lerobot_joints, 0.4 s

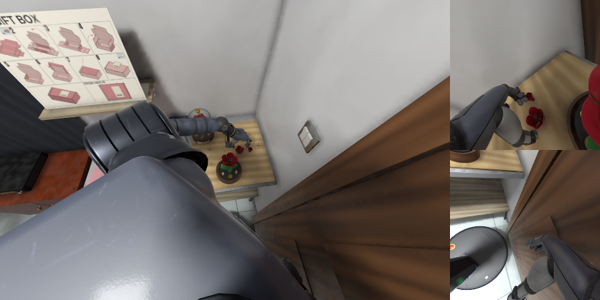R joints -46 5 -9 126 0 -68 3, 153 -164 893, -43 0 -90, 89 15 -43, 96, tips 15 -12 123, 21 106 124, 4 106 125, -13 107 122, -28 104 102. L joints 0 48 -25 86 64 -34 -28, 446 346 880, 0 0 -100, -86 51 0, 61, tips 15 -9 124, 23 -85 126, 6 -85 125, -10 -40 66, -21 -39 60. Torso joints 929. Base. Head 51 60. Camera 92 52 1623, 31 38 -87, 77 -63 0
{"right_j1.pos": -45.6, "right_j2.pos": 5.5, "right_j3.pos": -9.3, "right_j4.pos": 126.1, "right_j5.pos": 0.4, "right_j6.pos": -68.3, "right_j7.pos": 2.8, "right_grip.pos": 100, "right_thumb_x.pos": 14.9, "right_thumb_y.pos": -12.0, "right_thumb_z.pos": 123.1, "right_index_x.pos": 21.1, "right_index_y.pos": 105.7, "right_index_z.pos": 124.2, "right_middle_x.pos": 3.9, "right_middle_y.pos": 106.3, "right_middle_z.pos": 125.3, "right_ring_x.pos": -12.6, "right_ring_y.pos": 106.7, "right_ring_z.pos": 121.6, "right_little_x.pos": -28.2, "right_little_y.pos": 104.4, "right_little_z.pos": 102.2, "left_j1.pos": -0.5, "left_j2.pos": 48.4, "left_j3.pos": -25.1, "left_j4.pos": 85.7, "left_j5.pos": 64.4, "left_j6.pos": -33.5, "left_j7.pos": -28.5, "left_grip.pos": 64, "left_thumb_x.pos": 15.0, "left_thumb_y.pos": -9.0, "left_thumb_z.pos": 124.2, "left_index_x.pos": 23.4, "left_index_y.pos": -85.1, "left_index_z.pos": 125.6, "left_middle_x.pos": 6.4, "left_middle_y.pos": -84.9, "left_middle_z.pos": 125.3, "left_ring_x.pos": -9.9, "left_ring_y.pos": -40.4, "left_ring_z.pos": 66.3, "left_little_x.pos": -21.3, "left_little_y.pos": -39.3, "left_little_z.pos": 59.7, "t1.pos": 928.6, "forward.pos": 0.0, "left.pos": 0.0, "turn_left.pos": 0.0, "pan.pos": 50.7, "tilt.pos": 60.2}

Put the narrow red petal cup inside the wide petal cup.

{"right_j1.pos": -45.6, "right_j2.pos": 5.5, "right_j3.pos": -9.3, "right_j4.pos": 126.1, "right_j5.pos": 0.4, "right_j6.pos": -68.3, "right_j7.pos": 2.8, "right_grip.pos": 100, "right_thumb_x.pos": 14.9, "right_thumb_y.pos": -12.0, "right_thumb_z.pos": 123.1, "right_index_x.pos": 21.1, "right_index_y.pos": 105.6, "right_index_z.pos": 124.3, "right_middle_x.pos": 3.9, "right_middle_y.pos": 106.3, "right_middle_z.pos": 125.3, "right_ring_x.pos": -12.6, "right_ring_y.pos": 106.7, "right_ring_z.pos": 121.6, "right_little_x.pos": -28.2, "right_little_y.pos": 104.3, "right_little_z.pos": 102.2, "left_j1.pos": 0.0, "left_j2.pos": 46.4, "left_j3.pos": -26.1, "left_j4.pos": 82.5, "left_j5.pos": 64.7, "left_j6.pos": -31.7, "left_j7.pos": -30.5, "left_grip.pos": 64, "left_thumb_x.pos": 15.2, "left_thumb_y.pos": -9.0, "left_thumb_z.pos": 124.2, "left_index_x.pos": 23.4, "left_index_y.pos": -85.3, "left_index_z.pos": 125.7, "left_middle_x.pos": 6.4, "left_middle_y.pos": -85.1, "left_middle_z.pos": 125.3, "left_ring_x.pos": -9.9, "left_ring_y.pos": -40.5, "left_ring_z.pos": 66.6, "left_little_x.pos": -20.6, "left_little_y.pos": -39.2, "left_little_z.pos": 59.0, "t1.pos": 928.6, "forward.pos": 0.0, "left.pos": 0.0, "turn_left.pos": 0.0, "pan.pos": 50.6, "tilt.pos": 60.2}
